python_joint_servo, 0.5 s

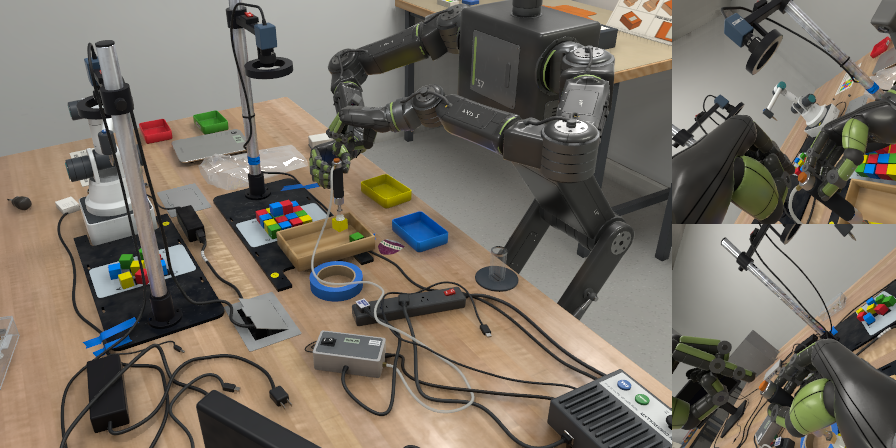R joints 61 44 -92 111 128 33 23, 509 6 202, 22 98 -2, 97 -22 7, 18, tips 15 28 124, 21 62 125, 4 60 125, -13 59 121, -28 57 109. L joints 85 45 -87 122 28 -43 53, 507 19 252, 50 -26 -83, -54 65 -53, 0, tips 21 -44 80, 18 -48 125, 6 -44 74, -10 -40 66, -22 -39 60. Torso joints 428. Base. Camera 1064 1195 846, -36 -78 -51, -89 44 -5
right.servo_j([1.059, 0.762, -1.606, 1.929, 2.240, 0.577, 0.397])
right.gripper.move(0.018)
right.move_thumb(0.015, 0.028, 0.124)
right.move_index(0.021, 0.062, 0.125)
right.move_middle(0.004, 0.060, 0.125)
right.move_ring(-0.013, 0.059, 0.121)
right.move_little(-0.028, 0.057, 0.109)
left.servo_j([1.476, 0.784, -1.520, 2.135, 0.494, -0.742, 0.923])
left.gripper.move(0.000)
left.move_thumb(0.021, -0.044, 0.080)
left.move_index(0.018, -0.048, 0.125)
left.move_middle(0.006, -0.044, 0.074)
left.move_ring(-0.010, -0.040, 0.066)
left.move_little(-0.022, -0.039, 0.060)
torso.move(0.428)
base.move(0.000, 0.000, 0.000)

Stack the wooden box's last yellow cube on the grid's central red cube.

right.servo_j([1.054, 0.921, -1.536, 1.845, 2.118, 0.500, 0.597])
right.gripper.move(0.003)
right.move_thumb(0.015, 0.043, 0.120)
right.move_index(0.021, 0.056, 0.124)
right.move_middle(0.004, 0.054, 0.123)
right.move_ring(-0.012, 0.058, 0.121)
right.move_little(-0.028, 0.058, 0.109)
left.servo_j([1.512, 0.431, -1.531, 1.807, 0.503, -0.766, 0.934])
left.move_thumb(0.022, -0.044, 0.081)
left.move_index(0.017, -0.048, 0.125)
left.move_little(-0.022, -0.038, 0.060)
torso.move(0.427)
